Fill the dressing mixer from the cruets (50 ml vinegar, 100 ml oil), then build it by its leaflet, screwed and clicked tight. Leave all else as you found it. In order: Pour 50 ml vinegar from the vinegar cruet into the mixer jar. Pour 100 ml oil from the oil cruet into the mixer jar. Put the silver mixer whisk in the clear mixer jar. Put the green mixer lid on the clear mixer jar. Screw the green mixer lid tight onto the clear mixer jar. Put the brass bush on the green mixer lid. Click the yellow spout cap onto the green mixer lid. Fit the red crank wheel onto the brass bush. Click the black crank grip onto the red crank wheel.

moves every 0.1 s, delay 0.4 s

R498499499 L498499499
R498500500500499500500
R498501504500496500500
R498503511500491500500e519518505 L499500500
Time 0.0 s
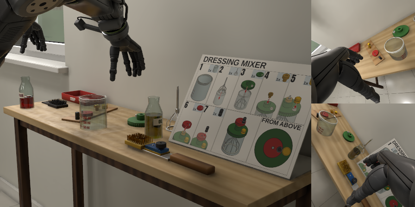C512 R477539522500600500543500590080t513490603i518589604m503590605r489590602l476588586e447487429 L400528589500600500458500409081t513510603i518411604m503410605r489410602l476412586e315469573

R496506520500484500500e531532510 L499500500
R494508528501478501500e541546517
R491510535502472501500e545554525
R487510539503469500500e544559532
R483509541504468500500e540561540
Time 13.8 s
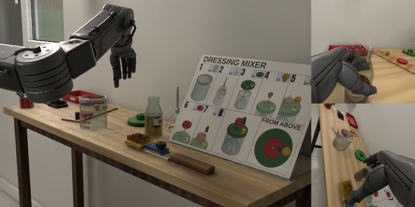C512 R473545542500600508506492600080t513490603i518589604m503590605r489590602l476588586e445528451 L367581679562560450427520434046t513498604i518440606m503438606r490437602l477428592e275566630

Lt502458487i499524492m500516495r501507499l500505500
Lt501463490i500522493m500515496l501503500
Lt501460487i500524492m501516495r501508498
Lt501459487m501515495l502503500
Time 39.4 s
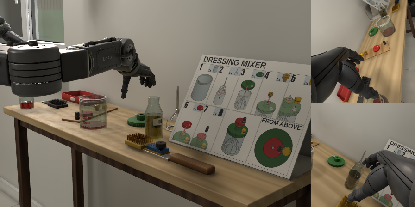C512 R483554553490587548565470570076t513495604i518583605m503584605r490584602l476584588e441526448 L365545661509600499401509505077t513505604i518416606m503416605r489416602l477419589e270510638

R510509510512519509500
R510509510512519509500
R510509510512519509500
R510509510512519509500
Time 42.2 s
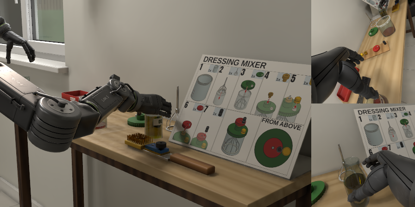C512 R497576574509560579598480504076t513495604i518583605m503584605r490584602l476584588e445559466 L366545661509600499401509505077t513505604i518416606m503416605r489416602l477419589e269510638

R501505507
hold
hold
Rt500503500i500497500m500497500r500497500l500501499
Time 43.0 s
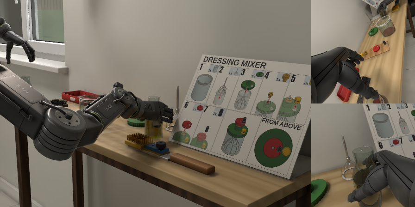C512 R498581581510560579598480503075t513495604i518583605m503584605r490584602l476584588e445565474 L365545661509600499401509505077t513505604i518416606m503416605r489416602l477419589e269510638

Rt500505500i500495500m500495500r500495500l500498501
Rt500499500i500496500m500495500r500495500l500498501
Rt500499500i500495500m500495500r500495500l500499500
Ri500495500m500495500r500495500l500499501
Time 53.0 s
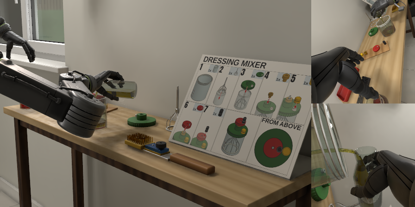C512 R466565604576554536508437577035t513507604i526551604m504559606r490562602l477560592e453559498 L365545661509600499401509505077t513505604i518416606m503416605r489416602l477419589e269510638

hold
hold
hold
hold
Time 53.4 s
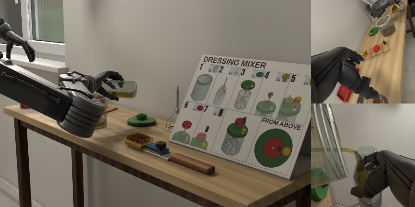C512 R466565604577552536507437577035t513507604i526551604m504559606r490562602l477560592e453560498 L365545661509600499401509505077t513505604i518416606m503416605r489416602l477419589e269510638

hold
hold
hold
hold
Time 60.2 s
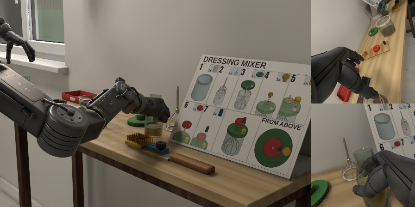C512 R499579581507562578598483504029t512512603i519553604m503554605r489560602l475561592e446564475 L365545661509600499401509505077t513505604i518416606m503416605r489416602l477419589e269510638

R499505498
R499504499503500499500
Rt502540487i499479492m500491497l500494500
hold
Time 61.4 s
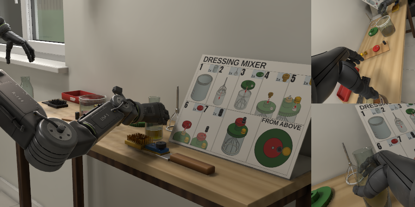C512 R498580581511547588597478500029t512511603i519553604m503554606r489559602l474561592e440571474 L365545661509600499401509505077t513505604i518416606m503416605r489416602l477419589e269510638

Rt499496500i499507501m500507500r500506500l500506499
Rt500490500i500516501m500516499r500511500l501514499
Rt500484500i501525500m500521499r501515500l502513499
Rt501484499i501522499m500521499r501517500l501514497
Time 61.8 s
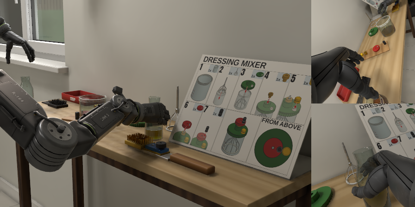C512 R498580581511547588597478500035t512509603i516557604m503556606r489562602l473563592e440571474 L365545661509600499401509505077t513505604i518416606m503416605r489416602l477419589e269510638

Rt501491500i501512500l502508497
Rm501507500r500506500l502506497
Rt500501501
hold
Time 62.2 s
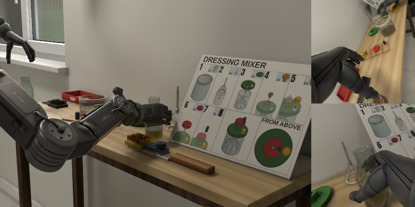C512 R499581581510547588598478500067t512496604i517577605m503574605r489575602l474577591e440572474 L365545661509600499401509505077t513505604i518416606m503416605r489416602l477419589e269510638

R500499498t500502501
R499496494
R497492489
R496488484e502487484
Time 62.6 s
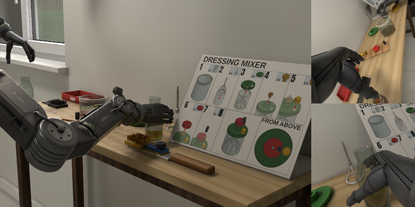C512 R498581581510547588598478500080t512490603i517584605m504584605r489584602l477583588e440572474 L365545661509600499401509505077t513505604i518416606m503416605r489416602l477419589e269510638

R495486481e502484480
R494482477t500501500
R494480474t500502501
R494482476t500503501
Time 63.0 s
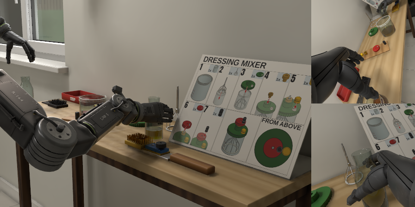C512 R498578578511547588598478500080t513492604i517584605m504584605r489584602l477583588e440570471 L365545661509600499401509505077t513505604i518416606m503416605r489416602l477419589e269510638

R495486481l500501500
R497492489
hold
hold
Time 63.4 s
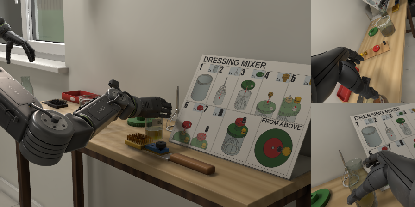C512 R496573571511547588598478500078t513493604i517584605m504584605r489584602l477583588e441564464 L365545661509600499401509505077t513505604i518416606m503416605r489416602l477419589e269510638

hold
R499499499m500499500
Rt500499500i499501500m500488499r500494500l500499501
Rt500497499i497503499m500465486r500471495l501483504
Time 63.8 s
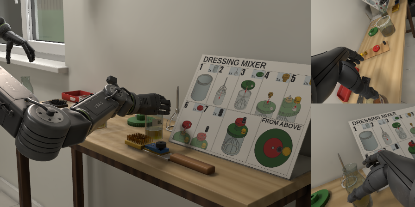C512 R496570567511547588598478500076t513495605i517584605m504584605r489584602l477584588e440560459 L365545661509600499401509505077t513505604i518416606m503416605r489416602l477419589e269510638

Rt500495499i496504499m501457467r501455476l504459497
Ri497504499m502469462r502459457l506451474
Rt500497499m501487472l504469460
Rr500496480l501489468
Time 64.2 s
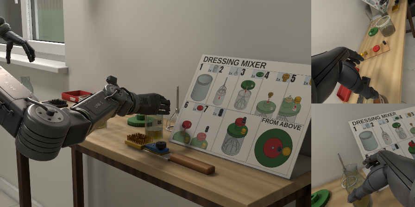C512 R496570567511547588598478500074t513494605i517585605m504576605r489580602l477583588e440560459 L365545661509600499401509505077t513505604i518416606m503416605r489416602l477419589e269510638

Rm500499495r500500493l500501486
Rr500500496l501500497
Rr501500498l501500498
Rr501500498
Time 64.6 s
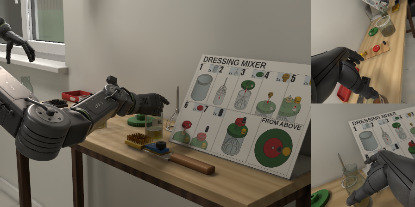C512 R496570567511547588598478500060t513490603i513589604m505537565r491533561l482532559e440560459 L365545661509600499401509505077t513505604i518416606m503416605r489416602l477419589e269510638

R499496499t500508501i499491501l500501498
R499487499t500511498i499485494
R500474499t500514492i500484489l500500499
R500460501499499500500t500513487i500489487
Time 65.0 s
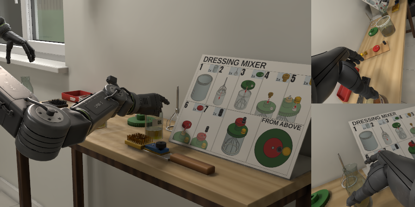C512 R496570567511547588598478500061t512490603i513589604m505537562r491534557l482532552e440560459 L365545661509600499401509505077t513505604i518416606m503416605r489416602l477419589e269510638

R502453504497498499500t501510489i501491492
R506459510491496498500t501511493i501490497
R511471515487494497500t501510498i501495500
R514483520483492496500t500506499i500495500
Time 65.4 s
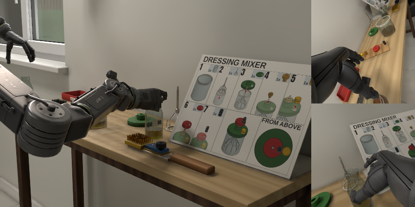C512 R496565567511547588598478500038t513503599i513571596m505537562r492534555l482533550e441558459 L365545661509600499401509505077t513505604i518416606m503416605r489416602l477419589e269510638

R514491522481491495500i500497500
R514495523480490495500
R514497524480490495500
R514497525481490495500t500502500i500499500
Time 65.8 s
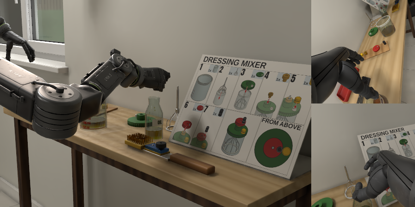C512 R498552571507556582597476508021t514516591i514562592m505537562r492534555l482533550e447549462 L365545661509600499401509505077t513505604i518416606m503416605r489416602l477419589e269510638

R514497525480491495500i500496499
R514497525480491495500t500499500i500499500
R514498525480491495500t501500500i500501500
R514498524480491495500t501501500
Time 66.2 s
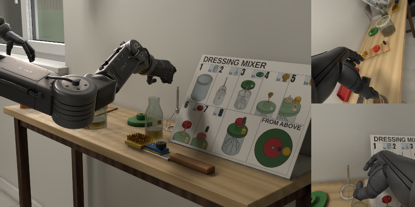C512 R504551581502576565593475527017t513518590i514559591m505537562r492534555l482533550e455546478 L365545661509600499401509505077t513505604i518416606m503416605r489416602l477419589e269510638

R514498524480491495500i500501500
R514498525480491495500t500501500
R514498525481491495500
R514499525481491494500
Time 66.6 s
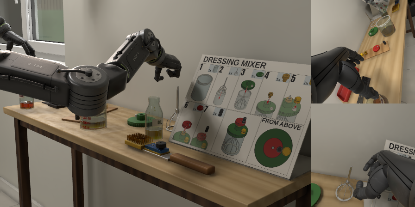C512 R508551588500588548588478542016t514518590i514558591m505537562r492534555l482533550e458544489 L365545661509600499401509505077t513505604i518416606m503416605r489416602l477419589e269510638

R514500524481491494500
R512504521482492495500
R509508517486494496500
R505515510491497497500
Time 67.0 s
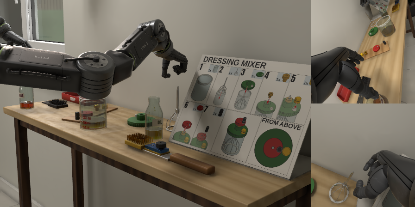C512 R514551597501597523580486558015t514520590i514559591m505537562r492534555l482533550e460535511 L365545661509600499401509505077t513505604i518416606m503416605r489416602l477419589e269510638

R502517503
R501513499
hold
hold
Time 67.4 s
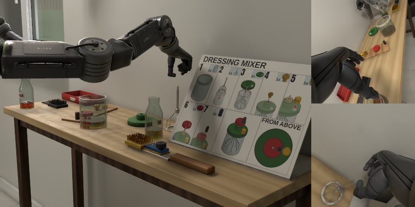C512 R518553603503600506574493567015t514520590i514559591m505537562r492534555l482533550e457529524 L365545661509600499401509505077t513505604i518416606m503416605r489416602l477419589e269510638

hold
hold
R499509498
R499518498
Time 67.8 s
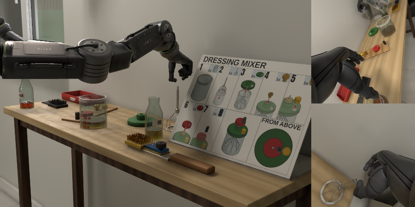C512 R518557604505600504574494567015t514520590i514559591m505537562r492534555l482533550e456530526 L365545661509600499401509505077t513505604i518416606m503416605r489416602l477419589e269510638

R499524498
R499524498e500509497
R499521498
R499516498
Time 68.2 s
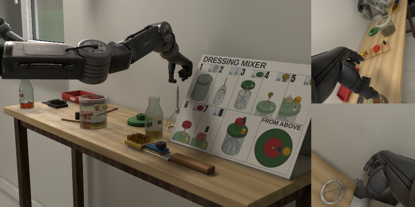C512 R518560604505600504574494567015t514520590i514559591m505537562r492534555l482533550e456532526 L365545661509600499401509505077t513505604i518416606m503416605r489416602l477419589e269510638

hold
R499504499
hold
Rt500503500i500497500
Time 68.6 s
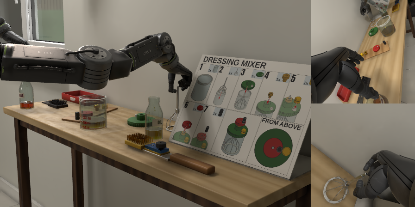C512 R518567604505600504574494567015t514520590i514559591m505537562r492534555l482533550e456535524 L365545661509600499401509505077t513505604i518416606m503416605r489416602l477419589e269510638

Rt500505500i500495500
hold
Ri500495500
Ri500495500
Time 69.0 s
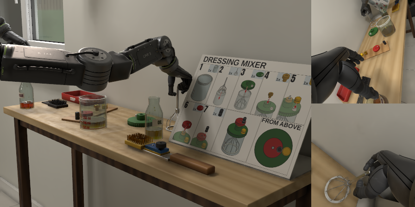C512 R518569604505600504574494567015t514520590i514559591m505537562r492534555l482533550e456536524 L365545661509600499401509505077t513505604i518416606m503416605r489416602l477419589e269510638

Rt500501500i500495500
Rt500502500i500495500
Rt501503500i501495500
Rt501503500i501495500
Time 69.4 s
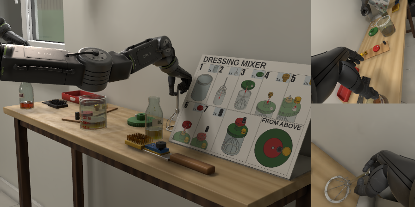C512 R518569604505600504574494567008t514525590i515553592m505537562r492534555l482533550e456536524 L365545661509600499401509505077t513505604i518416606m503416605r489416602l477419589e269510638

Rt500503500i501495500
Rt500504500i501495500
Rt500501499i500498499
Rt500504498i500497497m500500498r500500498l500501498
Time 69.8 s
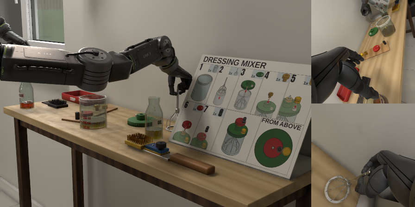C512 R518569604505600504574494567002t515527591i515548592m505537562r492534555l482533550e456536524 L365545661509600499401509505077t513505604i518416606m503416605r489416602l477419589e269510638

Rt501505497i501496496m500500497l501500498
Rt501507497i501494497r500500497l501500498
Rm500500497l501500498
Rr500500498
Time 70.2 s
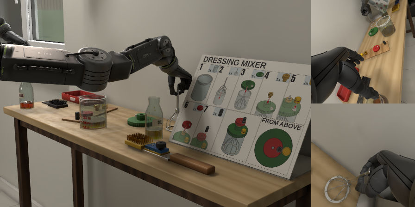C512 R518568604505600504574494567001t515528591i516545593m505537562r492534555l482533550e456536524 L365545661509600499401509505077t513505604i518416606m503416605r489416602l477419589e269510638

Rm500500497r500500498l500500498
Rr500500498l500500498
hold
R499497498m500500498r500500498l500500498
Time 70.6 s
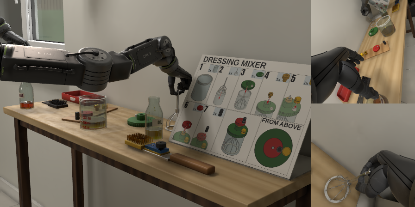C512 R518569604505600504574494567000t515529590i516545592m505537558r492534552l483533547e456536524 L365545661509600499401509505077t513505604i518416606m503416605r489416602l477419589e269510638

R499490498
R498481499501499500500
R493470499501498500500m500501498r500501499l500501499
R487460499500496500500
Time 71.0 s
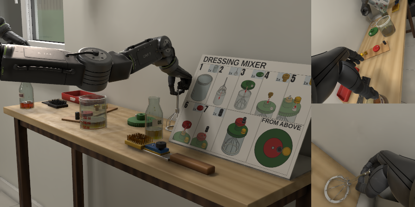C512 R518569604505600504574494567000t515529590i516545592m505537556r492533550l482533545e456536524 L365545661509600499401509505077t513505604i518416606m503416605r489416602l477419589e269510638

R480449499500494500500
R473443500500491500500
R462446501500487500500r499501499l500501499e504478489
R451455501500483500500e505476483 Le501497500
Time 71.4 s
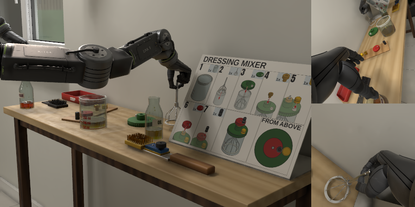C512 R516560604505600505573493568000t515529590i516545592m505538553r492534548l482534543e457532523 L365545661509600499401509505077t513505604i518416606m503416605r489416602l477419589e269510638

R441468501500480501500e505477476
R435479502500478501500e504478475
R432487502499476502500e502481479
R431489503499476502500e501483486
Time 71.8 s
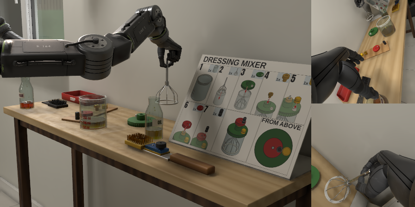C512 R507543604505600506565493576000t515529590i516545592m505538553r492535548l482535543e458527521 L365545661509600499401509505077t513505604i518416606m503416605r489416602l477419589e269510638

R430491502499476502500e500485490
R430490503500476501500
R430490503500476501500
R432490503500476501500
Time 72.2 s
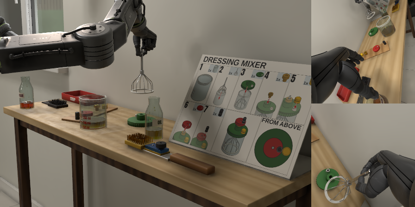C512 R481535606504600506539493592000t515529590i516545592m505538553r491535547l482535543e460518511 L365545661509600499401509505077t513505604i518416606m503416605r489416602l477419589e269510638

R440496502500479501500
R452503502500483501500
R469511501500489501500
R485516500
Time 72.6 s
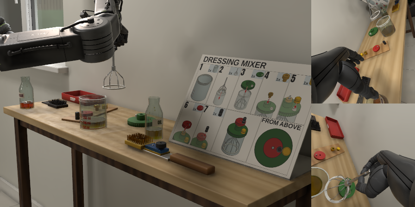C512 R460532607502600507515493599000t515529590i516545592m505538553r491535547l482535543e460515510 L365545661509600499401509505077t513505604i518416606m503416605r489416602l477419589e269510638

R495513499
R499507498
R499502498500500501500
hold
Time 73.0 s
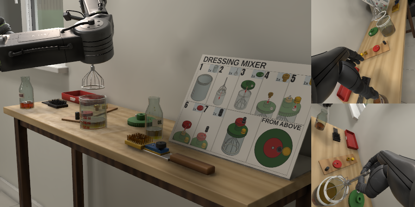C512 R444534608501600507496493600000t515529590i516545592m505538553r491535547l482535543e460517512 L365545661509600499401509505077t513505604i518416606m503416605r489416602l477419589e269510638

hold
R501506500
R502513500
R502520500e501508497
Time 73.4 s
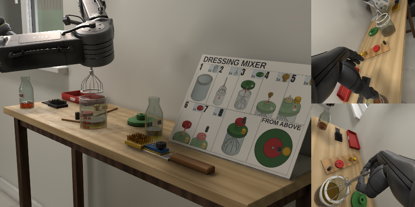C512 R444536607500600507496493600000t515529590i516545592m505538553r491535547l482535543e460518512 L365545661509600499401509505077t513505604i518416606m503416605r489416602l477419589e269510638

R501525499e501509497
R500534498
R499543498
R499546498
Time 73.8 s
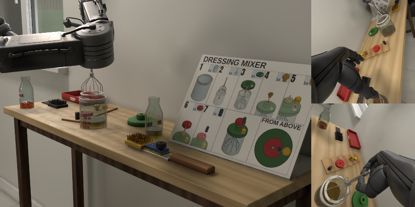C512 R445540608500600507496493600000t515529590i516545592m505538553r491535547l482535543e460520511 L365545661509600499401509505077t513505604i518416606m503416605r489416602l477419589e269510638

R499543498
R499536498
R500529498
R500522499
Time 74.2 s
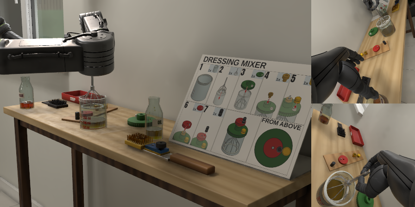C512 R445554608500600507496493600000t515529590i516545592m505538553r491535547l482535543e461526510 L365545661509600499401509505077t513505604i518416606m503416605r489416602l477419589e269510638

R500514499
R499508499
hold
hold
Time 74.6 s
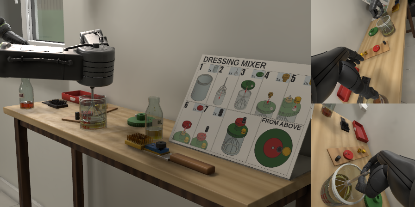C512 R445564608500600507496493600000t515529590i516545592m505538553r491535547l482535543e460531509 L365545661509600499401509505077t513505604i518416606m503416605r489416602l477419589e269510638

hold
hold
hold
hold
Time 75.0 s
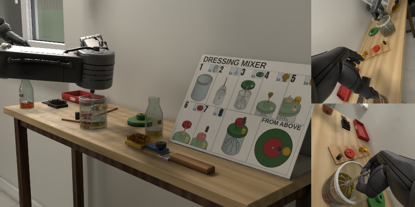C512 R445567608500600507496493600000t515529590i516545592m505538553r491535547l482535543e460533508 L365545661509600499401509505077t513505604i518416606m503416605r489416602l477419589e269510638

hold
hold
hold
hold
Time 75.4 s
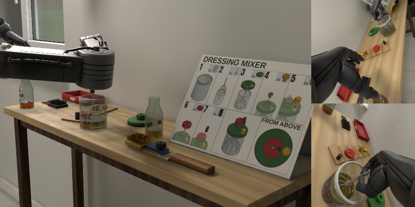C512 R444567608500600507496493600000t515529590i516545592m505538553r491535547l482535543e460533508 L365545661509600499401509505077t513505604i518416606m503416605r489416602l477419589e269510638

hold
hold
hold
hold
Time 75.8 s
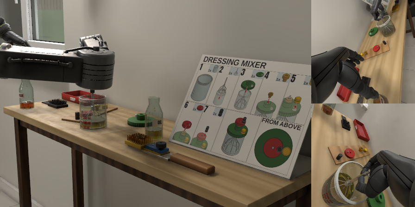C512 R444567608500600507496493600000t515529590i516545592m505538553r491535547l482535543e460533508 L365545661509600499401509505077t513505604i518416606m503416605r489416602l477419589e269510638

hold
hold
hold
hold
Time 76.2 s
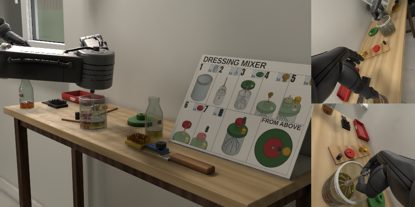C512 R444567608500600507496493600000t515529590i516545592m505538553r491535547l482535543e460533508 L365545661509600499401509505077t513505604i518416606m503416605r489416602l477419589e269510638

hold
hold
hold
hold
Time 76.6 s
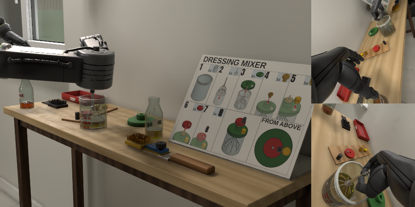C512 R444567608500600507496493600000t515529590i516545592m505538553r491535547l482535543e460533508 L365545661509600499401509505077t513505604i518416606m503416605r489416602l477419589e269510638

hold
hold
hold
hold
